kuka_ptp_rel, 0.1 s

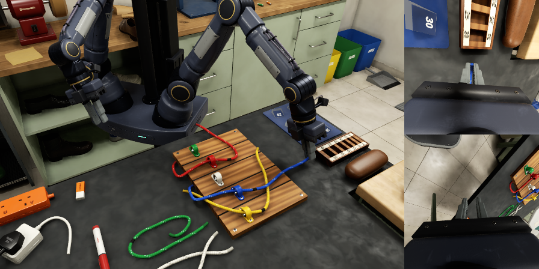R joints 85 -39 102 110 46 60 -11, 357 43 971, 12 40 -91, -16 91 38, 20. L joints 103 13 40 91 -26 42 -94, 207 692 893, 10 33 -94, 62 72 31, 7. Torso joints 416. Camera 979 638 1558, -72 -28 -64, -36 93 -1

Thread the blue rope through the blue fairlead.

L: PTP_REL {A1 0.05, A2 0.01, A3 -0.03, A4 0.03, A5 0.03, A6 -0.14, A7 -0.12}
L: GRIP(0.2)
